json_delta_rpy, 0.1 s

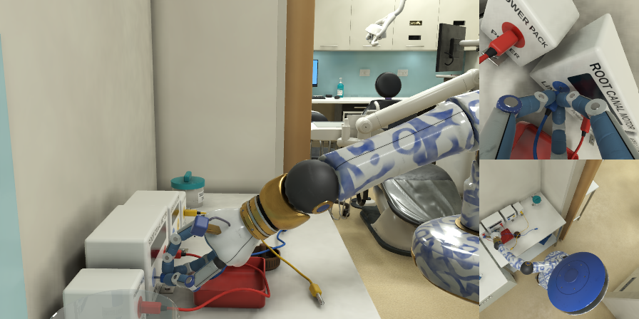R 631 436 956, 82 1 -57, 29 -87 40, 6, tips 0 -14 145, 4 2 145, -12 7 146. Base. Camera 384 1070 1269, 21 -96 -20, -98 -22 0

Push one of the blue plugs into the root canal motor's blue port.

{"arm": {"position": {"x": 1.0, "y": 0.6, "z": -0.2}, "rotation": {"roll": 0.3, "pitch": -1.1, "yaw": 0.0}, "grip": 0.00, "thumb": {"thumb_x": 0.0, "thumb_y": 3.0, "thumb_z": -2.0}, "index": {"index_x": -4.1, "index_y": -2.1, "index_z": -3.1}, "middle": {"middle_x": 4.1, "middle_y": -2.0, "middle_z": -3.5}}}
